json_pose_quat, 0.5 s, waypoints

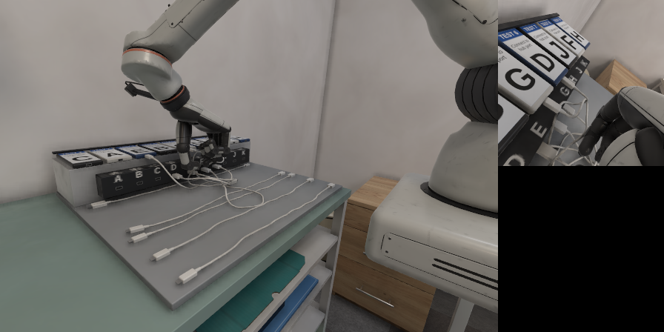R 613 131 67, 0 -6 -100, 3 -100 6, 4, tips 24 48 154, 25 85 156, 9 62 105, -14 57 94, -31 56 85. Base. Camera 123 526 254, 62 -74 -27, -76 -65 5
{"arm": {"position": [0.613, 0.131, 0.067], "rotation": [0.029, 0.999, 0.013, -0.003], "gripper": 0.004, "thumb": [0.024, 0.048, 0.154], "index": [0.025, 0.085, 0.156], "middle": [0.009, 0.062, 0.105], "ring": [-0.014, 0.057, 0.094], "little": [-0.031, 0.056, 0.085]}, "base": [0.000, 0.000, 0.000]}

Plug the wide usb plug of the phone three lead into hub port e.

{"arm": {"position": [0.631, 0.130, 0.049], "rotation": [0.028, 1.000, 0.013, -0.001], "gripper": 0.003, "index": [0.025, 0.084, 0.156], "ring": [-0.014, 0.057, 0.093], "little": [-0.030, 0.056, 0.085]}}
